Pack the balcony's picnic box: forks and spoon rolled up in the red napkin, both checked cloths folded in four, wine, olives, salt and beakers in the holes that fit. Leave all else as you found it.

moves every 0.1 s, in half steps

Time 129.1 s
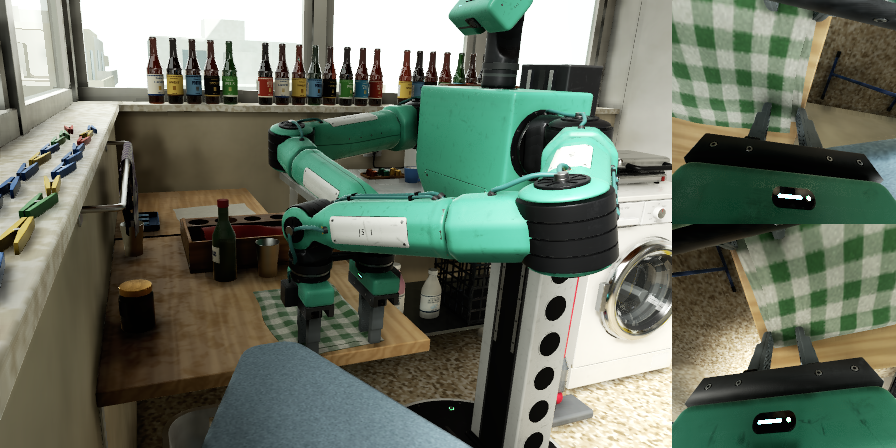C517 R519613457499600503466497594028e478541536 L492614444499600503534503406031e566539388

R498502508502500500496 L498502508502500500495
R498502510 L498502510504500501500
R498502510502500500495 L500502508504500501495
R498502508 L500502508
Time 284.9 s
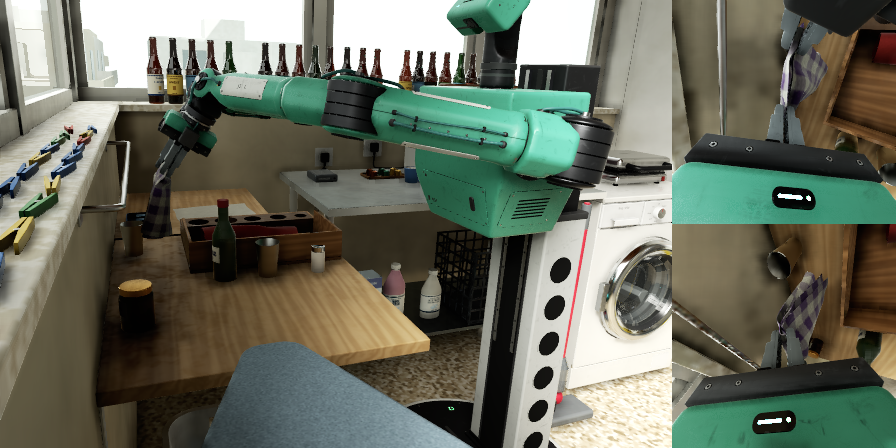C517 R400561552462576447585552512009e479527654 L407560532446584495580553529003e510515477

R504510499 L503510497
hold
hold
hold
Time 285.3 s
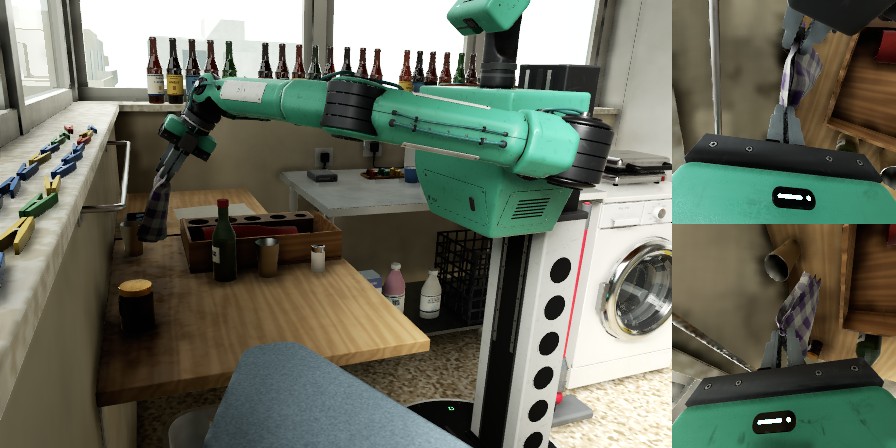C517 R400563552462575447585552512009e479528654 L407561532446584495580553529003e510515476

L502498499
hold
R502496499
R503496497e497494495
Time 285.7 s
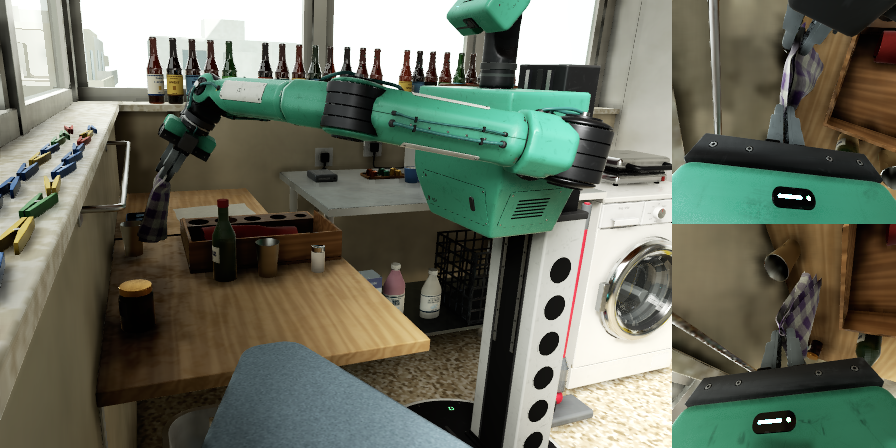C517 R400563552462575447585552512009e479528654 L406561532446584495580553529003e510515477

hold
hold
hold
hold
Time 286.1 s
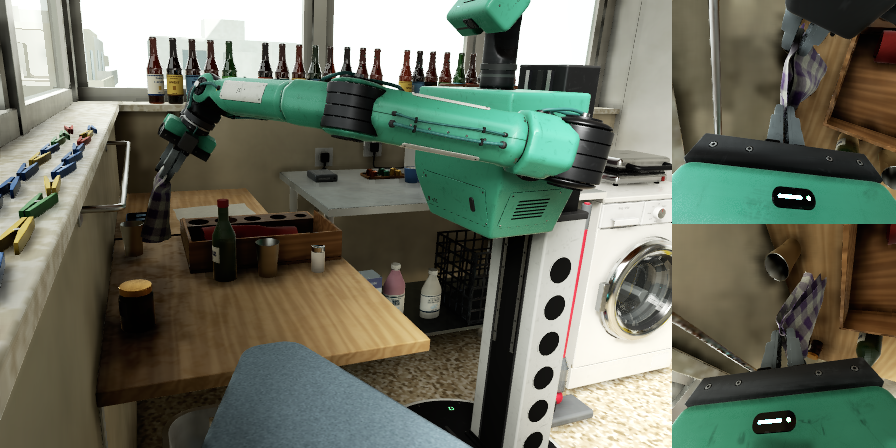C517 R400562552462575447585552512009e479527653 L406561532446584495580553529003e510516477

hold
hold
hold
hold
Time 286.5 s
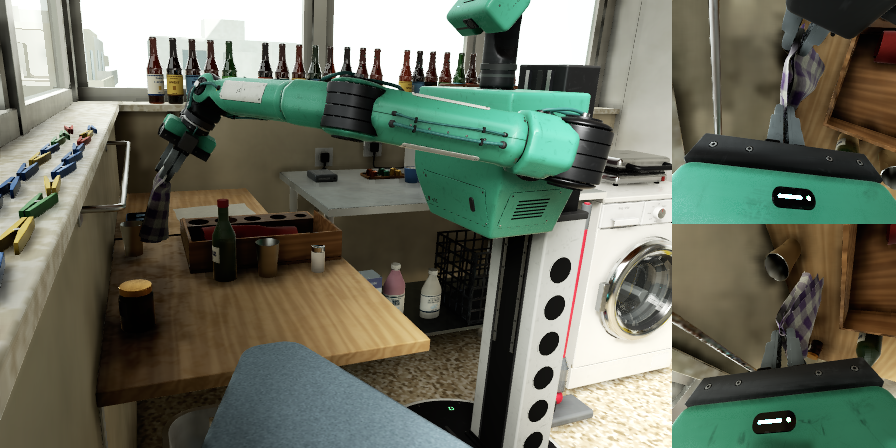C517 R400563552462575447585552512009e479527653 L406561532446584495580553529003e510516477

hold
hold
hold
hold
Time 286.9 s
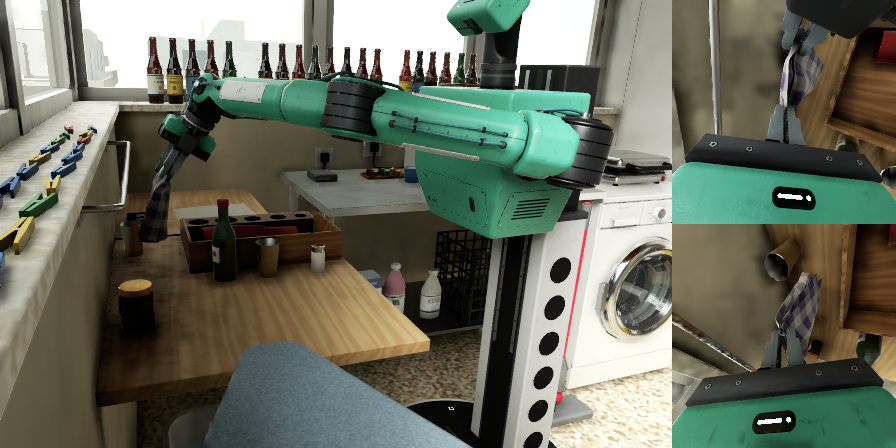C517 R400563552462575447585552512009e479527654 L406561532446584495580553529003e510516477

R510502502 L510502500
R516508504 L518508502
R525514508 L527514506502500500500
R533516510500500498500 L533518510502500499500
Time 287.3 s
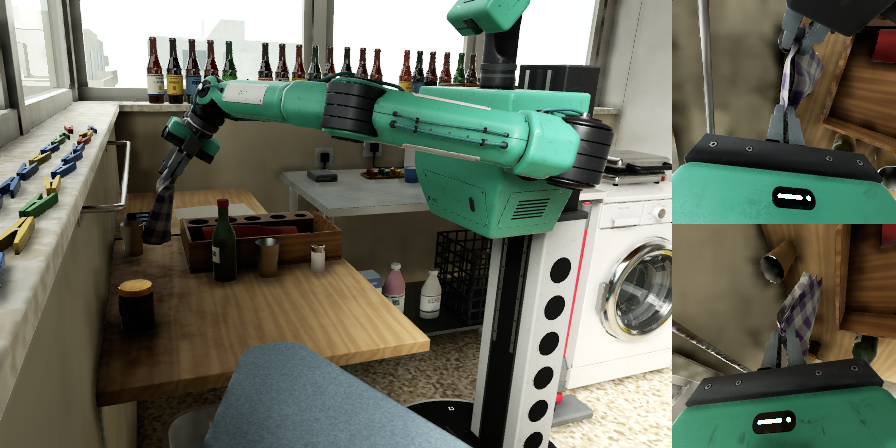C517 R402565553462576447585552512009e481527655 L409563533446584495580552529003e510516474

R538518513 L537518511
R540516513503500497500 L540518511501500496500
R544516514503500497500 L546516515501500496500e500498490
R546514513501500494500 L548514515501500494500
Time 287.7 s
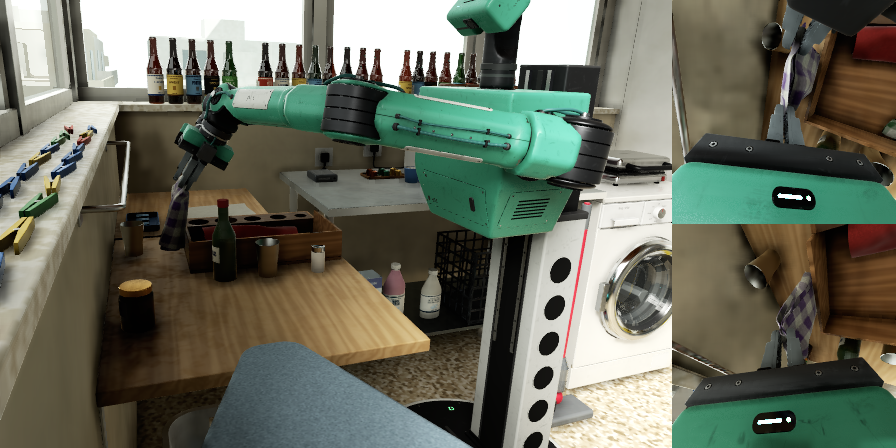C517 R410569556463577448586550513009e485528660 L417568536448585496581550530003e510516470

R548514515501500494500 L550512514501500494500
R548514515 L550516516
R548518515503500497500 L548518515501500496500
R546520515503500495500 L546520515501500494500
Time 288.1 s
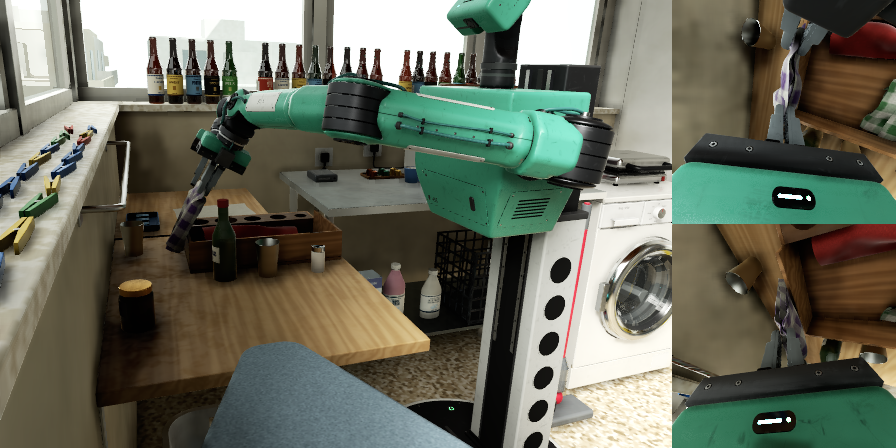C517 R420572559466579449587547513009e489530665 L427571539451587497583548530003e510516467

R544524514502500492500 L544524512504500493500
R544528514501500494500 L544528514503500495500e499508498
R542532514503500495500 L542530512501500494500
R540532513503500495500 L540530513501500494500
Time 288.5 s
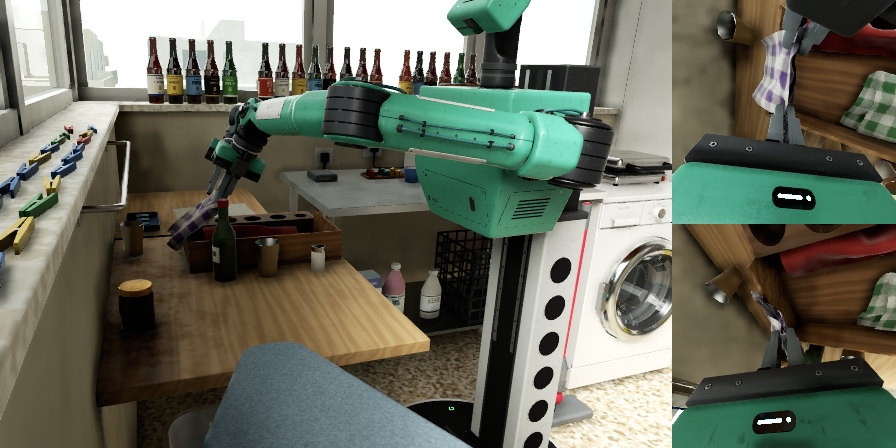C517 R428578562469581450589543514009e494531669 L435577542455589498585543531003e510517465

R535532510501500494500 L537532511503500495500
R531530509501500494500 L533532508503500495500
R529530507503500495500 L529534507501500494500
R527530508503500495500 L529534509501500494500
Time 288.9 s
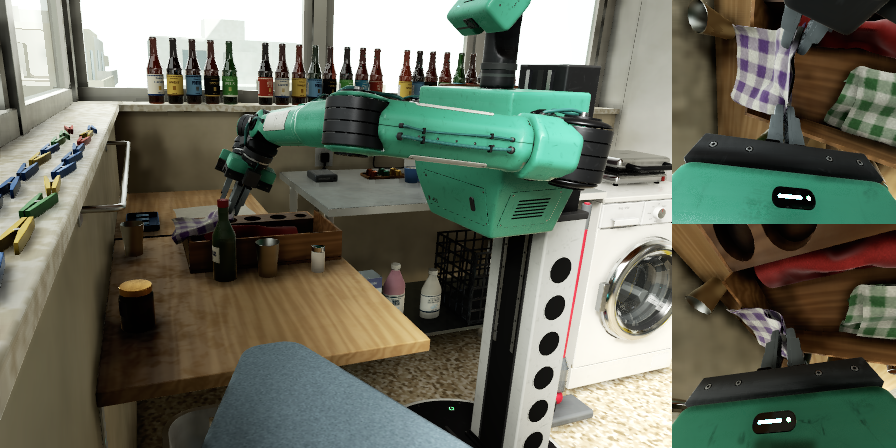C517 R435585564473583451591538515009e496532671 L442585545459591500587539532003e510521464

R527532508501500494500 L527534508501500494500
R527532508501500494500 L525534506501500494500
R523530505 L523534505501500494500
R521530505503500497500 L521532505503500497500e500514500
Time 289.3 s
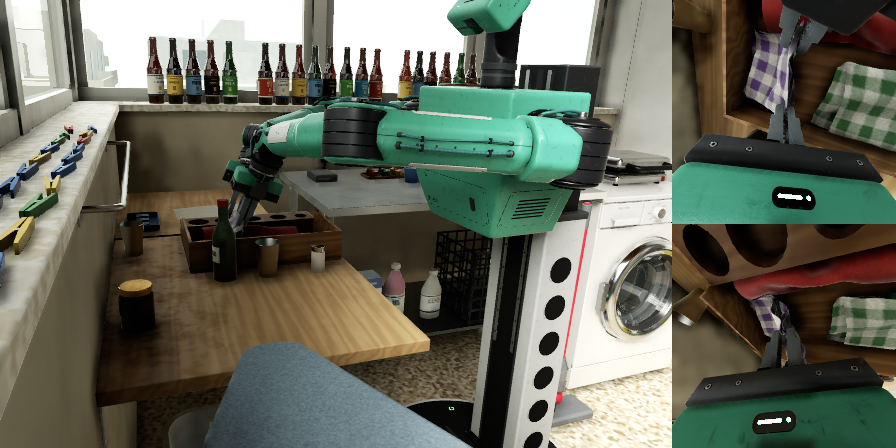C517 R440592566476584452593535515008e498534673 L447592547463593501588535532003e510525464

R519530505503500495500e498496501 L519532505503500497500
R518526504501500494500e499498498 L518528502501500494500
R516524504501500494500e498500500 L518528502501500494500
R518528504 L518528504501500494500
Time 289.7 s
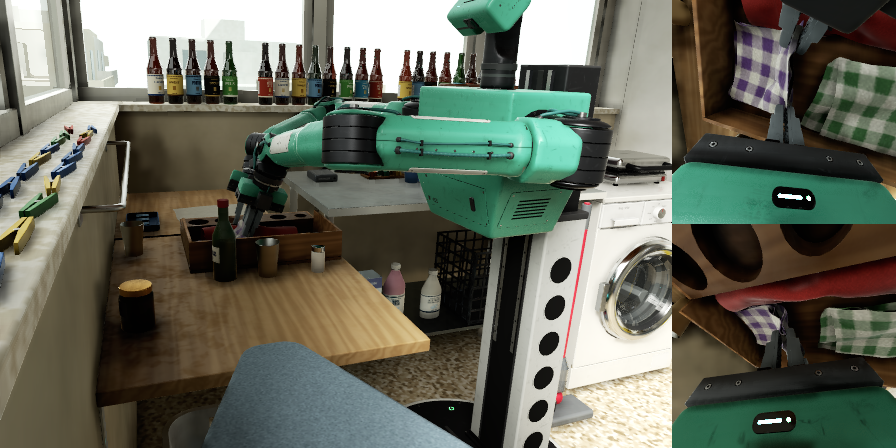C517 R443599567480586453594531515008e498534673 L450599547466594502589531532003e509528464

R516524504503500497500 L516524504
R516522504503500495500 L516522504503500497500
R514522503501500494500 L514522501503500495500
R512522503501500496500 L512522501
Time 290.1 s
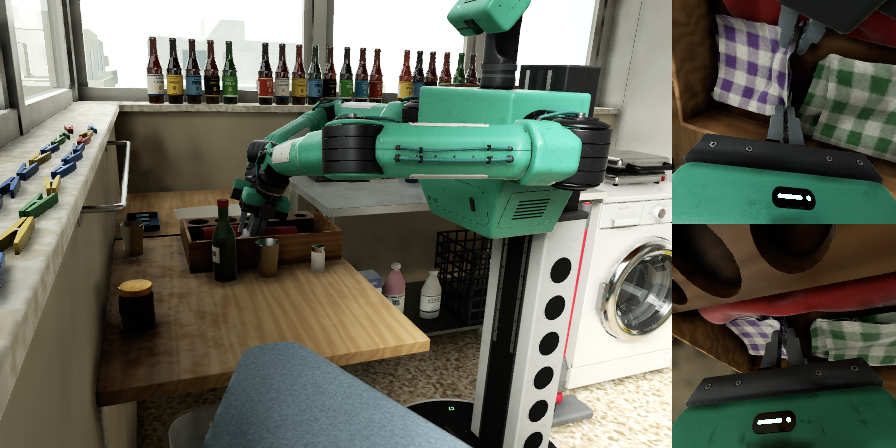C517 R446604568483587454595527516008e498535673 L453604548469595504590528533003e509532464

R510516502 L510516500501500496500
R508510500502500499500 L508510500
R504504499 L504504499500500498500
R502500499500500498500
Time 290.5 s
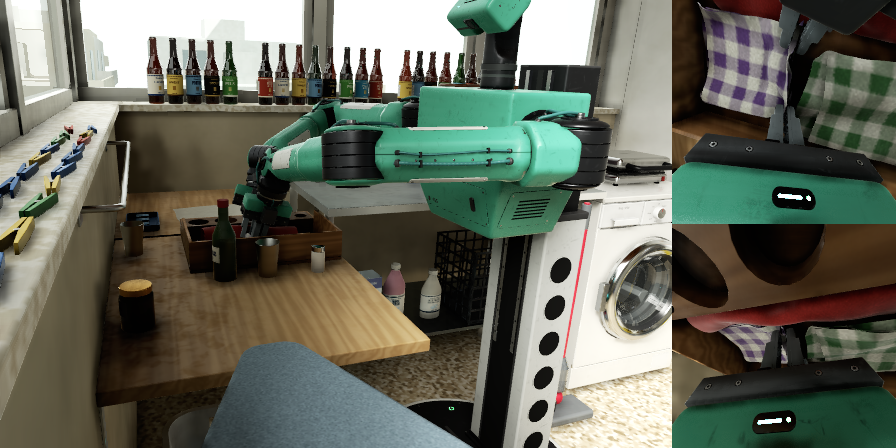C517 R447607568484588455595526516008e498535673 L454607549471596504591526533003e509534464

hold
hold
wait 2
L505498497
hold
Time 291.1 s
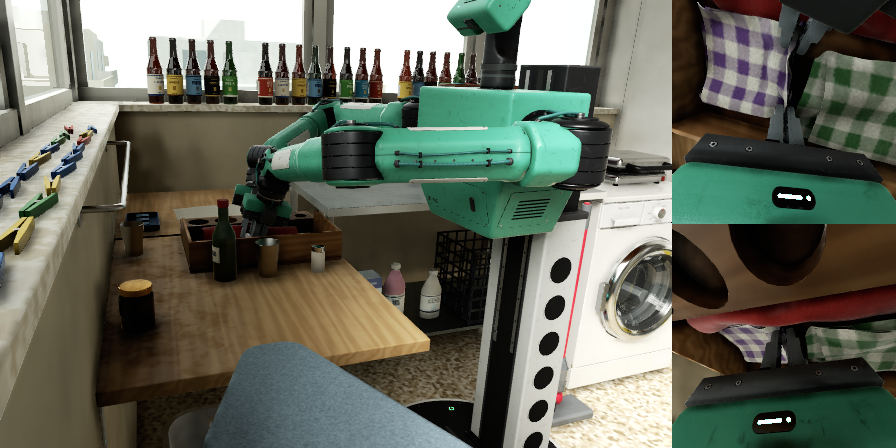C517 R447607568485588455595525516008e498535673 L454607549471596504591526533003e509534464

hold
hold
R502498500500500500505 L502498499500500500510
R504498501500500500510 L504496499500500500507
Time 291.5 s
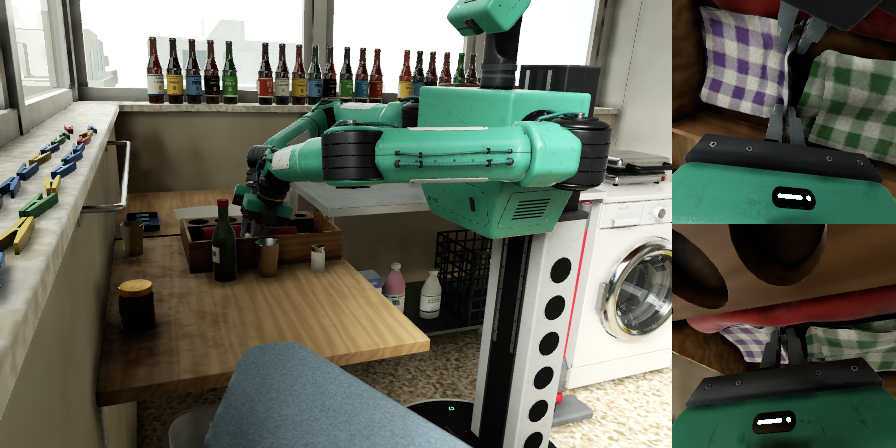C517 R447607568485588455595525516018e498535673 L454607549471596504591526533013e509534464

R506496501 L506496499
R508494500 L508494500500500498505
R510494500 L510494502
R510494502500500498508 L510494502502500499511
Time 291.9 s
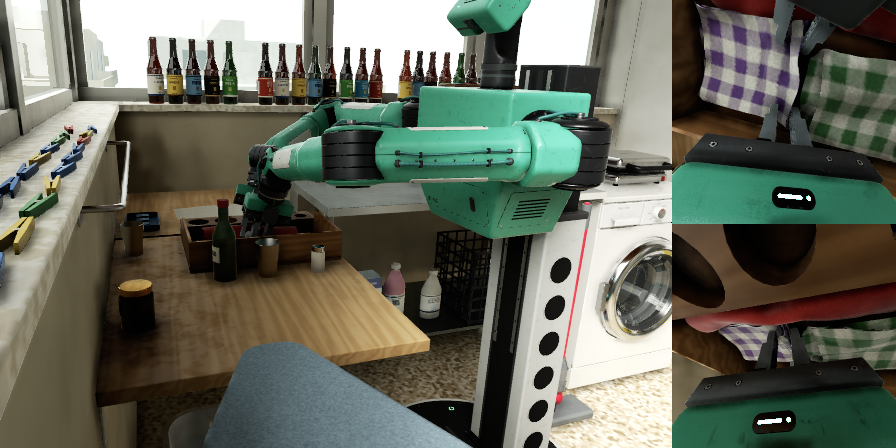C517 R448607569485588455595525516026e499535673 L455607549472596505591525533023e509534464

R512494503 L512494503
R512494503502500499500 L512494503500500498500
R516494504503500497500 L514494503501500496500
R516492504501500494500 L517494506501500496500
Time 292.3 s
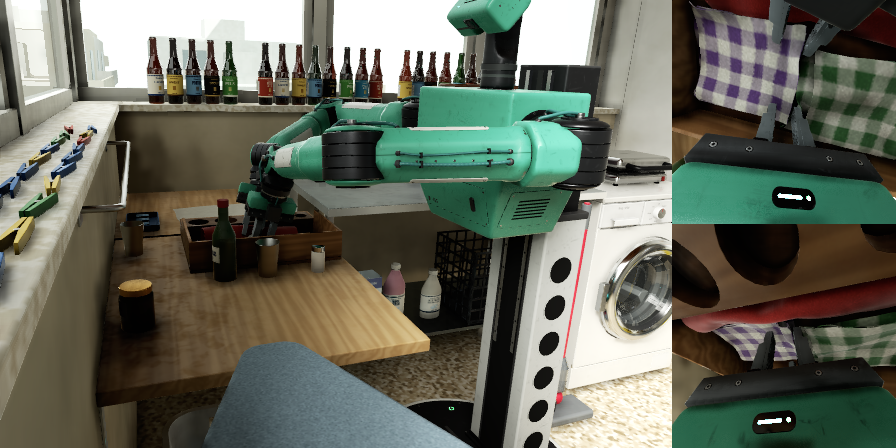C517 R451606570487589456596522517026e499535674 L457606550474596506592522533023e509534463

R518492504501500494500 L519492505501500496500
R519488505501500496500 L519488505501500494500
R519482505503500497500 L518482502503500495500
R520476503503500495500 L518476502503500495500
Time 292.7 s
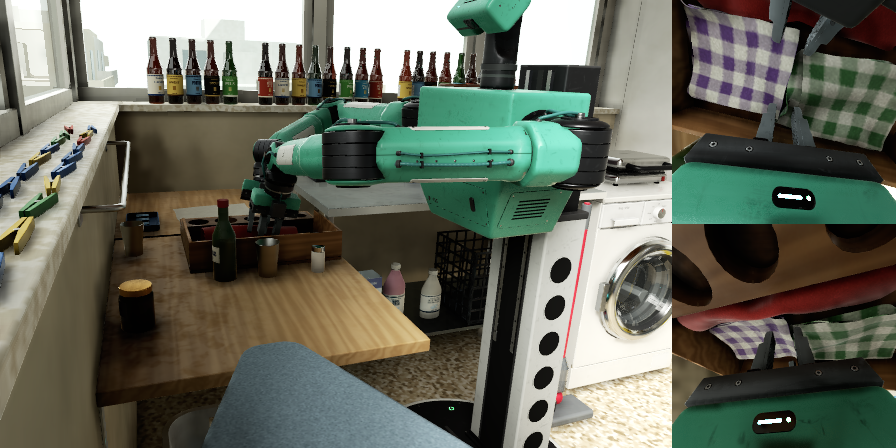C517 R454603571490590457597519517026e501534675 L461603551478597507592519534023e510533463

R518468500501500494500 L518468502
R516460500501500494500 L516462502501500496500
R515450499e500496498 L515452499501500494500e501474496
R513444497503498497503e498490500 L513444497501500494503
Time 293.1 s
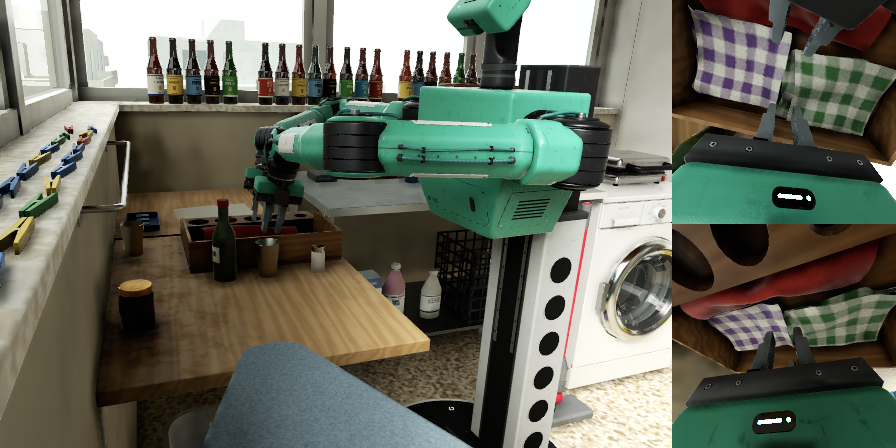C517 R457595571493591458597515517028e502533676 L464595551481598508593515534023e510530462

R507442497509492498500e489488493 L514438491503500497500
R500444500514484501500e479484485 L516438485503500497504e503484488
R489448502518478504500 L518436473504500499500e510474465
R476446505519474505505 L523434464504502499500
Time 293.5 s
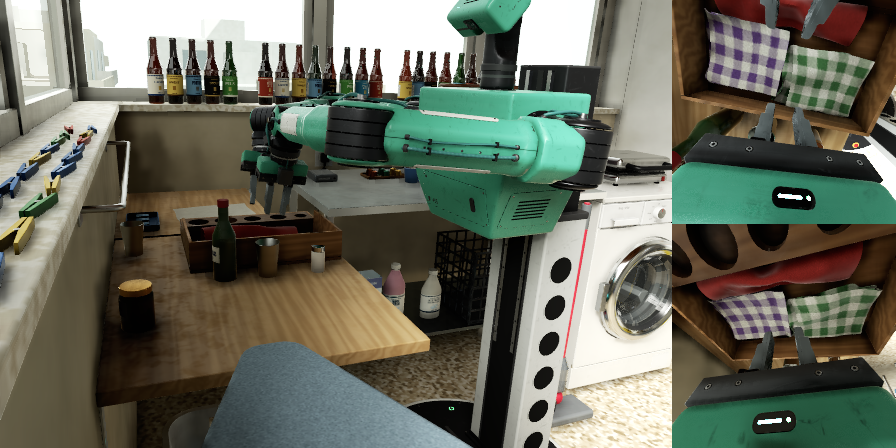C517 R455583571497594467594514530035e499530673 L467582547483598510593513534027e511523457

R468446507519474505500 L525426454504502499500
R461448507519476505500 L530428451
R463458508518480504500 L525438454502500499500
R470468505514484503500 L521456464
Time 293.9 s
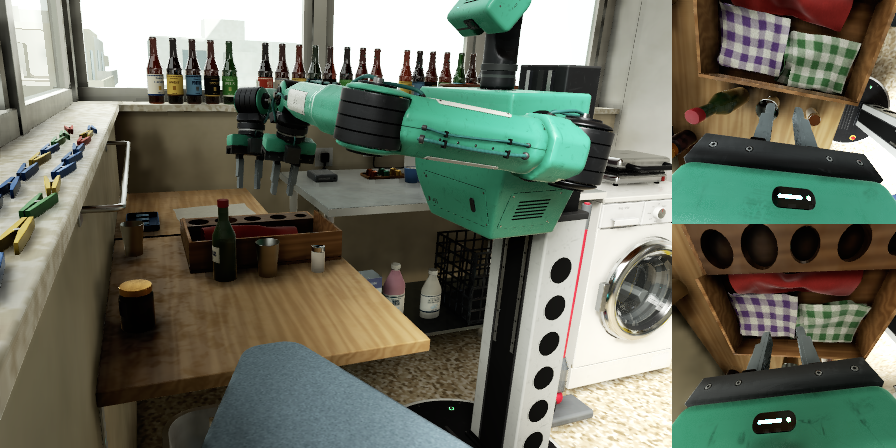C517 R447574573498598479587512547034e492527667 L471569538484598513593511534027e515517446

R483482502 L513476480
L506490493
hold
hold
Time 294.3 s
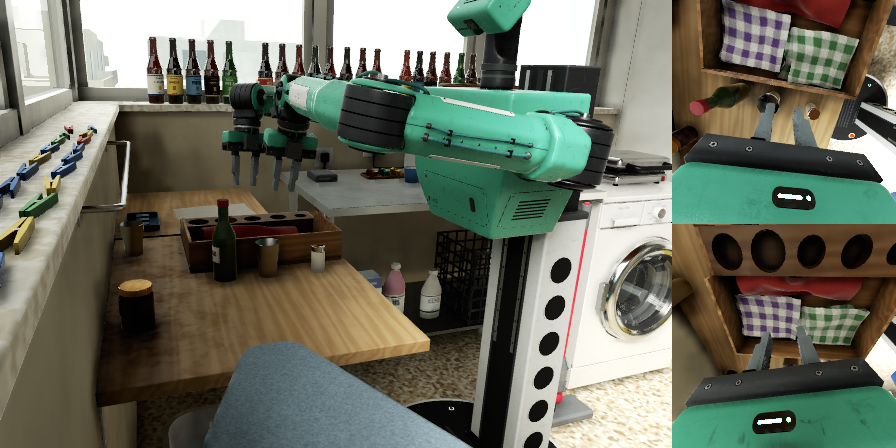C517 R445573573498598481586511549034e490526666 L472567537484598513594511534027e516515443

hold
hold
hold
L502500499
R502498499
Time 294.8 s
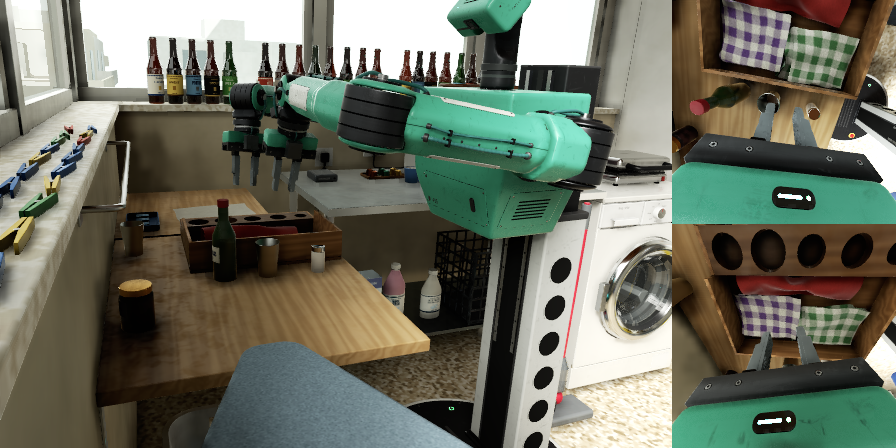C517 R445573573498598481586511549034e490526666 L472567536484598513594511534027e516515443

hold
hold
R500490498501492502503 L511494490504500501504
R497482495503484503504 L518490477508500500509
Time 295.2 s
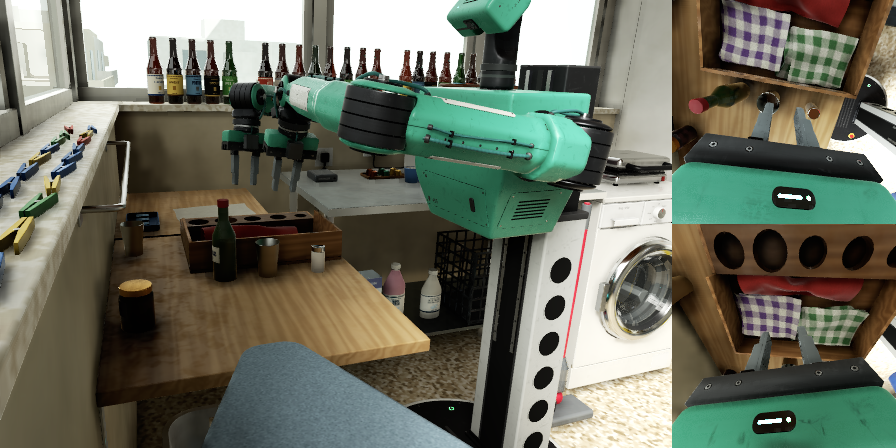C517 R445572573498598481584511552038e490526665 L473566535484598514593510534036e517516442

R493470488505476503500 L527486461512500501500
R490464483505470505500 L532484452514502501505e533506430
R488464481507466506500 L535482448516502504500e538510427
R490466481507464506504 L535484447516502504505e542516426
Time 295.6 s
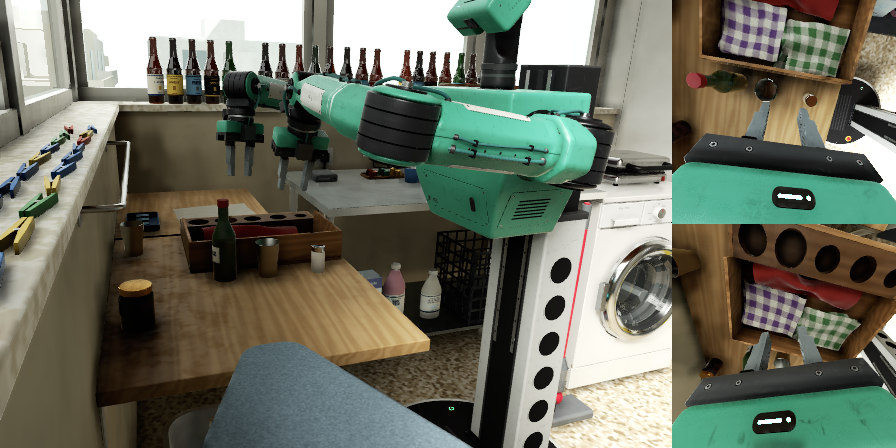C517 R442566570499599485571511570043e486523661 L479563526483595524594508534046e523517428

R490470479507464506500 L535490447516500502500
R491474477507466506500 L531492446516500502506
R490482473507466504500 L532492444514502501500
R492486472507466504500 L530494441516502502507
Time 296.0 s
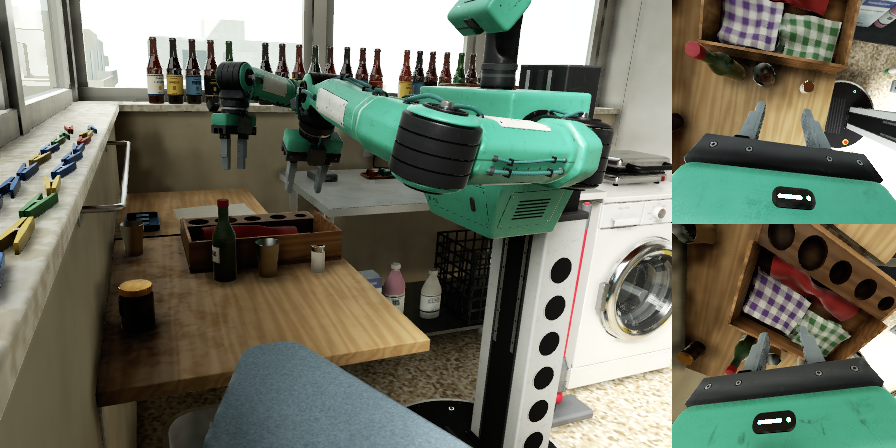C517 R440561565499599490550510586042e481521655 L485562514482592535594506534059e533522413

R493490468505466503500 L529500435518502502500
R496492464505466503504 L531504429518500504508
R498494454506466501500 L533506421518500504500e589540426
R502494449506466501500 L534510417519500505508e601542429
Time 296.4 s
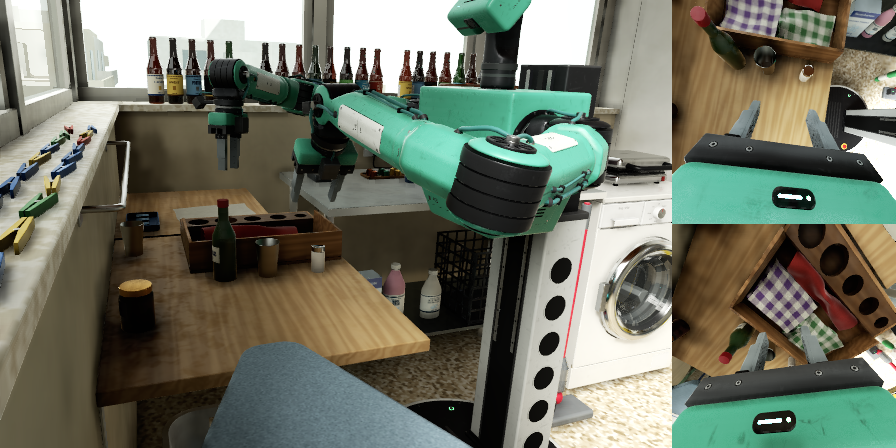C517 R438560557500600493527507596046e476519647 L491563499479586547594504535074e549531398

R502494445506464501500 L532512417519502505500e603542438
R505494442506464501500 L529514420519502505508e605540444
R506496440504466501500 L526512430520500503500
R506496438504466501503 L522510439518500502507
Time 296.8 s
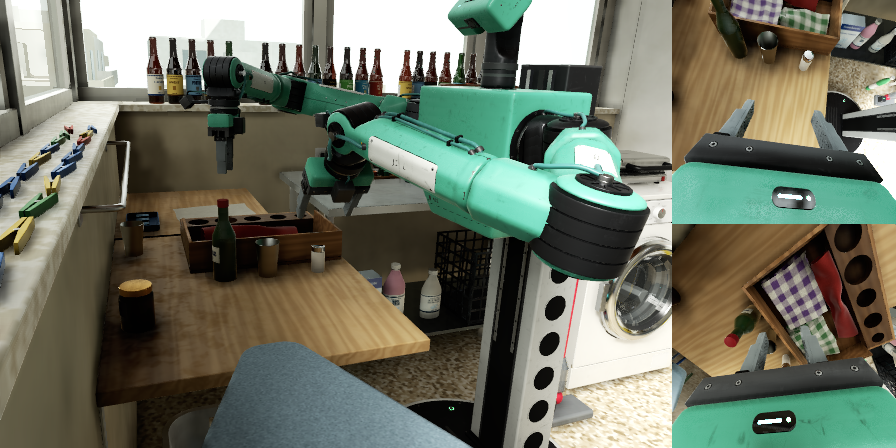C517 R439559545500600497502503600046e470517635 L497566483477578559594501535090e571539386

R508498438506466501500e475488433 L516506457518500504500
R508498438506466501500e478488435 L511504472518500504500
R510500439502472500500e481490438 L507500487512502503500
R512506441500476500500e483502443
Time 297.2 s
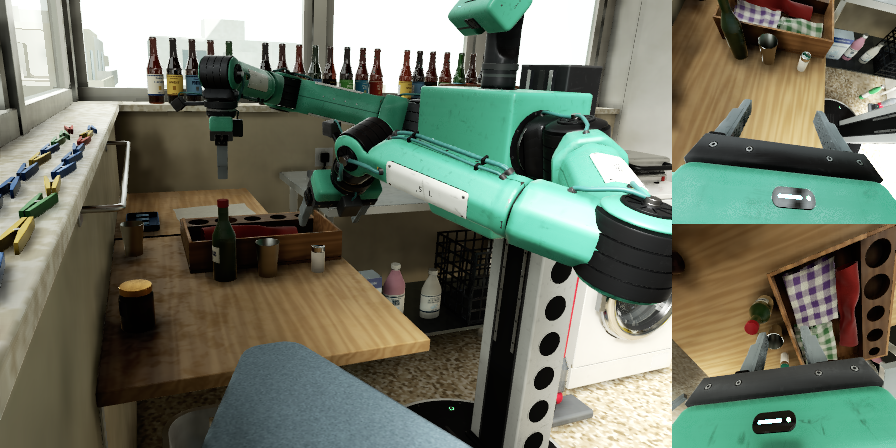C517 R440560531500600500480500598050e465515623 L499567478476571567594500534090e582543383

R512512439500480500500e483508441 L501500502500500500500
R512518439500482500500e485508441
R512516447500486502500
R511512461500488502500
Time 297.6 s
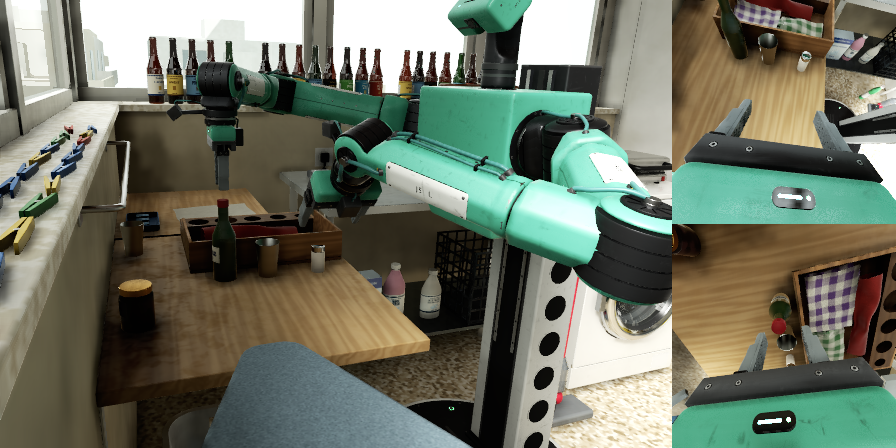C517 R443563520500600500468499595049e462516611 L499567478476571566594500534090e583543383

R508506481
hold
R501498502
hold
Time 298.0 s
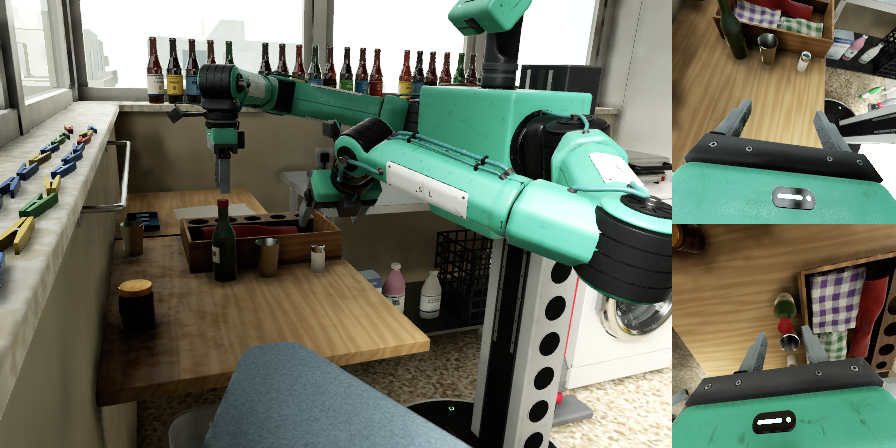C517 R443564518499600500466499594049e462516609 L499567478476571566594500534090e583543383

L501498502
hold
R501498502 L501498504
R501498504 L501498506
hold
R501498504
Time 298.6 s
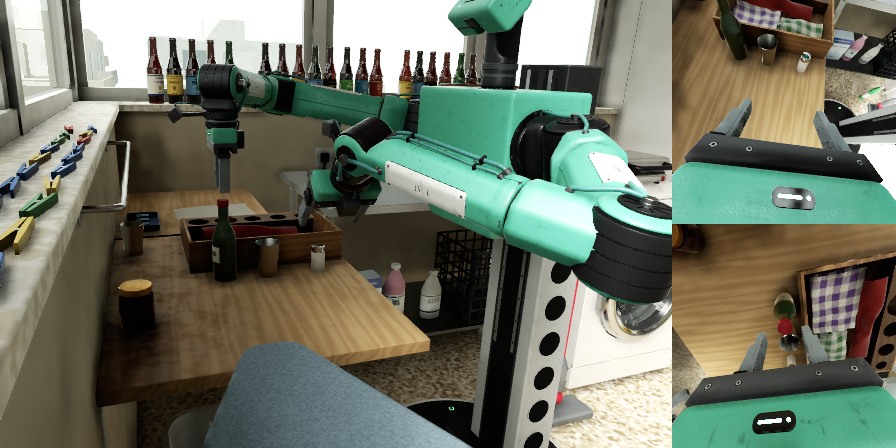C517 R443564518499600500466500594049e462516609 L499567478476571566594500534090e582543383

hold
hold
R500508502500500500497
R500520502500500500492
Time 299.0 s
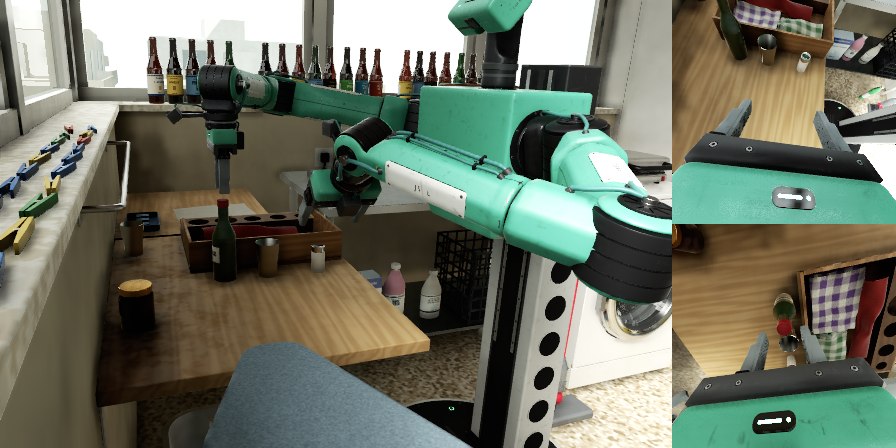C517 R443565519500600500466499594041e462516610 L499567478476571566594500534090e582543383

R500534502
R500540502500500500497
R501540502
R501536502
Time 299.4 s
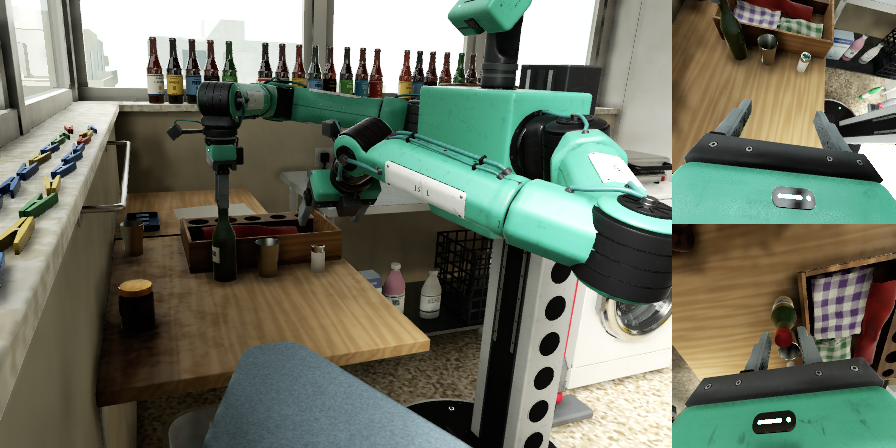C517 R442573519500600501466499594038e461520610 L499567478476571566594500534090e582543383

R502532500
R502528500498500500497
R502520500
R501512502500500500500
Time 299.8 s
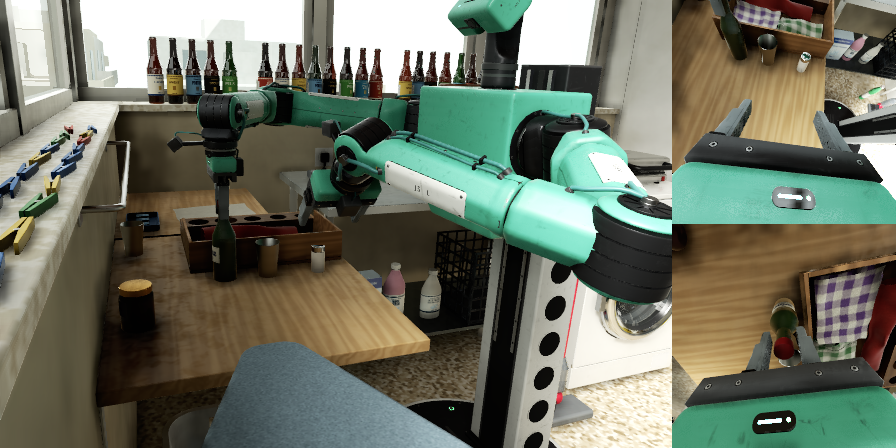C517 R442579519500600500466500594035e461524610 L499567478476571566594500534090e582543383

R501506502
hold
hold
R502498500500500500464
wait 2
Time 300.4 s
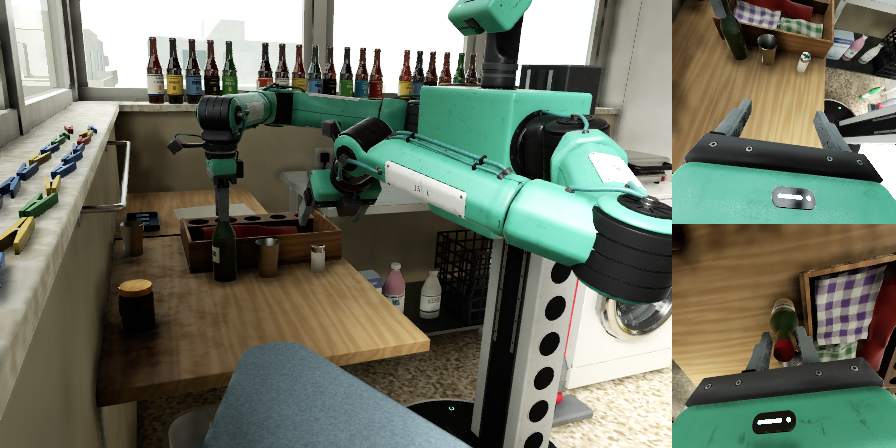C517 R442579519500600500466500594035e461524610 L499567478476571566594500534090e582543383

hold
hold
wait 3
R501492502
R501488502
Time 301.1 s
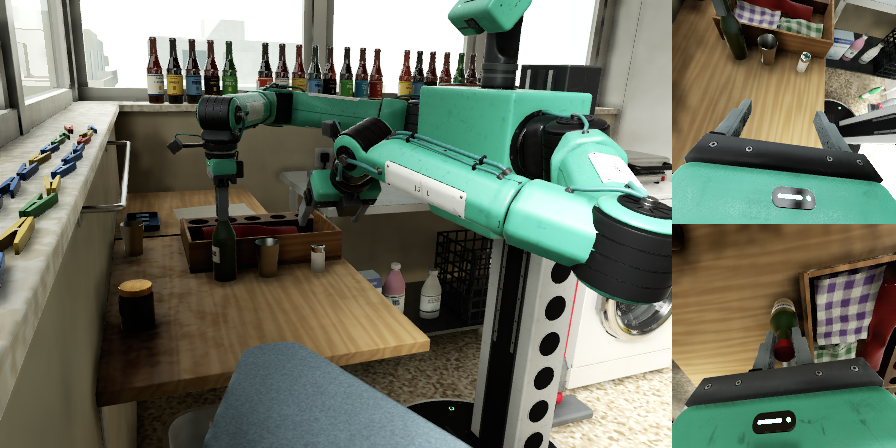C517 R442579519500600500466500594023e461524610 L498567478476571566594500534090e582543383

R501476502
R504464501
R504452501
R501440502e503470497
